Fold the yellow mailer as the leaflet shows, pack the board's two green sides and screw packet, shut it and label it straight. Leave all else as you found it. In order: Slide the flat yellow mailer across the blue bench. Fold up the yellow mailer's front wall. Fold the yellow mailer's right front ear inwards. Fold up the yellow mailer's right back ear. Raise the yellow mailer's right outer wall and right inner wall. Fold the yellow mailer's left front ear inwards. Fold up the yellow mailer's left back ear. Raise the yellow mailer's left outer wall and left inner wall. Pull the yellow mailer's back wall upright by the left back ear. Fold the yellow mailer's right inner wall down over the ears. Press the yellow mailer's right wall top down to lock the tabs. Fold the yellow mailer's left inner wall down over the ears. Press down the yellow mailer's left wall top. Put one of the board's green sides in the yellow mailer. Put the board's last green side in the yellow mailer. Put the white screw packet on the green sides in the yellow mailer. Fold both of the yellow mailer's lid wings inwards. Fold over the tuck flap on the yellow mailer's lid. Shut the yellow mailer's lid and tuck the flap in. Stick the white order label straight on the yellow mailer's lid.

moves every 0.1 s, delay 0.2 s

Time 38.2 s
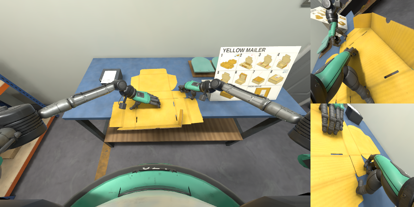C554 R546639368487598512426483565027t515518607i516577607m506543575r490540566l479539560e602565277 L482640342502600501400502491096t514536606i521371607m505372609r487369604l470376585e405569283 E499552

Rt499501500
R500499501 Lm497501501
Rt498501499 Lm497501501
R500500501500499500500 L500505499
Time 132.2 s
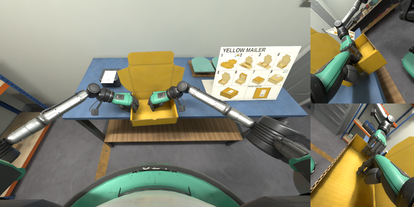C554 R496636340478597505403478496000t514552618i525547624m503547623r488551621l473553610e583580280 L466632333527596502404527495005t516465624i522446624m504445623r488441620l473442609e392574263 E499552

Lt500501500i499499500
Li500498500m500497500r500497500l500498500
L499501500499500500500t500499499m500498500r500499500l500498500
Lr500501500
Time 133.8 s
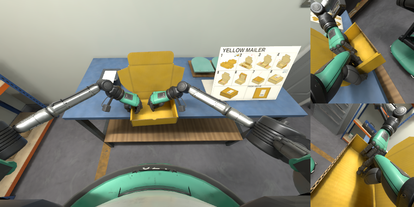C554 R496636340478597505403478496000t514552618i525547624m503548623r488551621l473553610e583580280 L467634333495600500400495494011t516469624i522444624m504442623r488441620l473439609e395571271 E499552

hold
Li500503500l500504500
Li500505500m500505500r500504501l500505500
Lm500505500
Lt500496499i499500500m500500499r500505500l500505500
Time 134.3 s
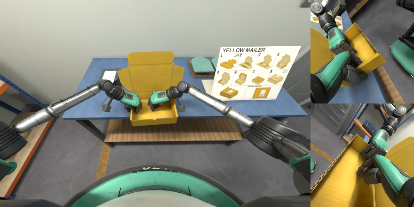C554 R496636340477597505403478496000t514552618i525547624m503548623r488551621l473553610e583580280 L467634333495600500400495494012t515471625i521445625m504444625r488442621l473442610e395571271 E499552

Lt501484495i499505497m500501498r500506500
Lt503472490i499510494m500504497
Lt504466485i499515492m501507496
Lt504468486m501506497r501506497
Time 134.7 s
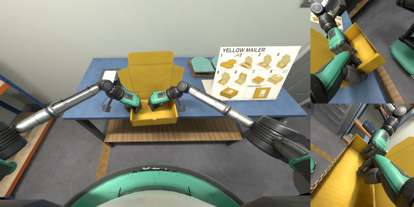C554 R496636340477597505403478496000t514552618i525547624m503548623r488551621l473553610e583580280 L467634333495600500400495494009t515471625i521447626m504447625r488447622l473448609e395571271 E499552

Li500515493m501506497r501507496
hold
Lr501506497
Li502515493
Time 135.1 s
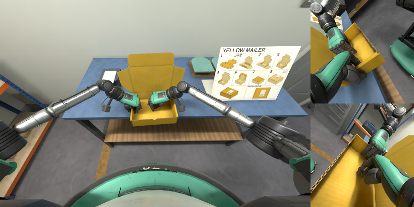C554 R496636340478597505403478496000t514552618i525547624m503548623r488551621l473553610e583580280 L467634333495600500400495494004t515467624i517448624m505448624r488449622l473449609e395571271 E499552

L500498502500500497500
L498495501500500491500
L496493501500500486500
L496492501501499482500t502469487i498515494m500507497l500502499
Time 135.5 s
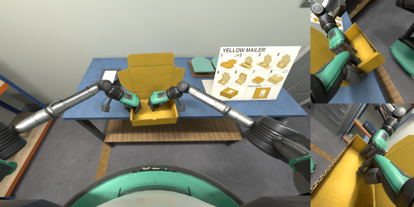C554 R496636340477597505403478496000t514552618i525547624m503548623r488551621l473553610e583580280 L467634333496600500400496495004t515467624i521448624m505448624r488449622l473449609e394571271 E499552

L497492502501499485500
L498492502501499491500
Lt503470487i500516492m500508495r501508496l502504499
hold
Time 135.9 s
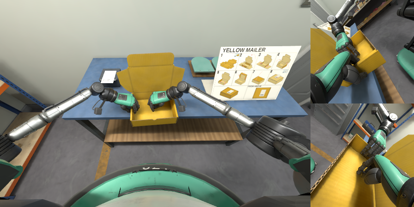C554 R496636339477597505403478496000t514552618i526548624m503548623r488551621l473553610e583580280 L466633333518598500402518495004t515466624i520447625m505447625r488448623l472447610e392573265 E499552

Ri502506502 L500494503
L500495503500499503500
L501497502500499509500
L502499502500499513500
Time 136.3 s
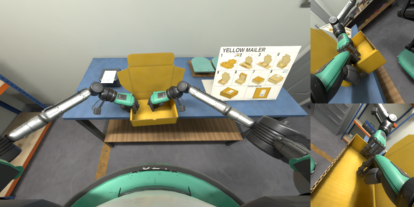C554 R496636339477597504403478496000t514552618i525548624m503548623r488551621l473553610e583579280 L466633333519598501402519495004t516467624i523448625m504448624r487448622l473447610e392573265 E499552

L502501501500499514500e502491512
L502504501499499514500t501470486i497514493
L502507501499500515500
L501509501499500512500
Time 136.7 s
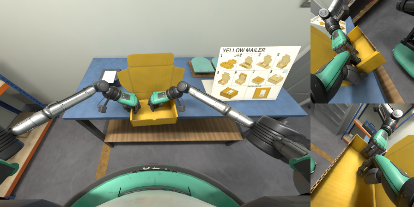C554 R496636340478597505403478495000t514552618i525548624m503548623r488551621l473553610e583580280 L466634333501600500400501495004t516467624i523448625m504448624r487449622l473449610e393571269 E499552

L499508501500500507500m500505498
hold
L498507501499499501500
hold
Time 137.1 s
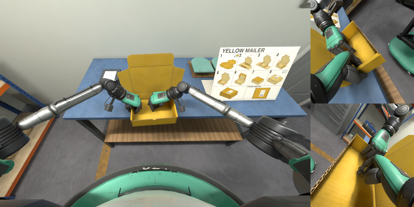C554 R496636340477597505403478496000t514552618i525548624m503548623r488551621l473553610e583580280 L467635334489599500401489495004t515468624i520449624m504449623r488450621l474451609e395570274 E499552

hold
L498502501499500498500t500483495i500506498m500502499r501503499
L497498502500500495500t500499500i500500501m500500501r500501500
L498497502t500501500i500499500m500499500r500499500l500499500
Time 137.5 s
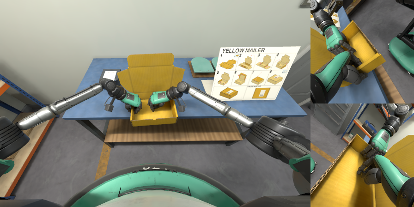C554 R496636340478597505403478496000t514552618i525548624m503548623r488551621l473553610e583580280 L467635334489599500401489494004t515468624i520449624m504449623r488450621l474451609e396570274 E499552

L498497502t500501499i500499499m500499499r500499499l500498500
L499492500499499498500t500502499i500498499m500498499r500497500l500498500
L499483500499499496500t500502499i500498499m500497499r500497500l500497500
L498475500500499494500t500507500i500488500m500489501r500492499l499489500
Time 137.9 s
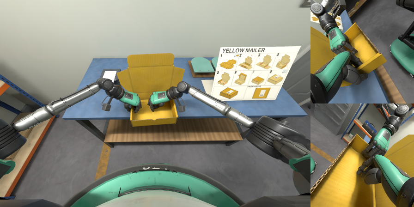C554 R496636340477597505403478496000t514552618i525548624m503548623r488551621l473553610e583580280 L467633334493600501400493494008t515470624i520447625m503447624r487448622l474450609e394570272 E499552

L496471501500499494500i500488501m500488502r500487500l499486500
L494471503500499494500t500502501m500490502r500489500
Rm500504502 L491473508500499495500i501495501m501495501r500491501l500492500
L487485516499499497500r500496500l500494500
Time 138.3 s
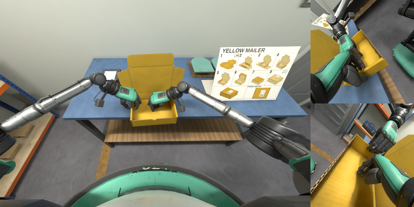C554 R496636340477597505403478496000t514552618i525548624m503548623r488551621l473553610e583580280 L466622334501600501400501493025t515476624i520436625m503436625r487438621l473438609e391567270 E499552

L486496522t500498500
Rm499504502 L491502517m500499500
L497502508
hold
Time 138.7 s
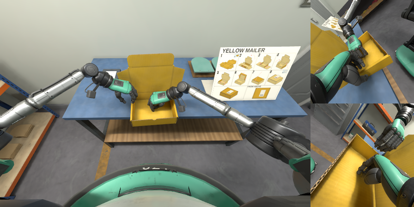C554 R496636340477597505403478496000t514552618i525548624m503548623r488551621l473553610e583580280 L461616340505600500400505492026t515474625i521433625m504433625r487432622l473431609e390565271 E499552

hold
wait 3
L499502502
hold
hold
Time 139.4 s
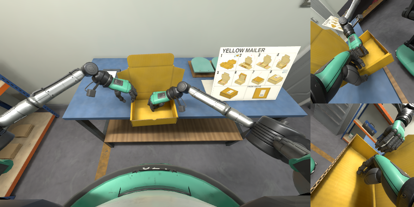C554 R496636340477597505403478496000t514552618i525548624m503548623r488551621l473553610e583580280 L461616340505600500400505492026t515474624i521433625m504433625r487432621l473430609e390565271 E499552

hold
L500506501
L500512500
L500514500
L500512501
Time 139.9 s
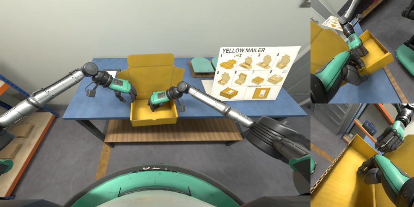C554 R496636340477597505403478496000t514552618i525548624m503548623r488551621l473553610e583580280 L460617340505600500400505492026t515474624i521433625m504433625r487432621l473430609e390565271 E499552

L499513501500500500500
L498515501m500498502
L497515501
Lm499496505
